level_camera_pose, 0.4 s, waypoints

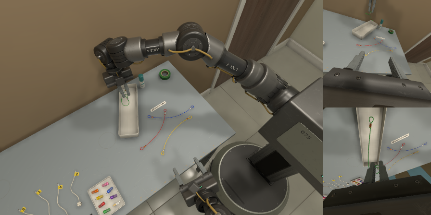R -165 752 483, 18 95 -27, 92 -6 39, 12. L 76 728 165, -33 47 82, 90 -11 43, 70. Camera 920, -1 88 48, 100 1 0
R459688371518595473592494539012 L519682291467547582590489543070

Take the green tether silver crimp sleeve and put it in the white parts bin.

R459708369518595473592494539000
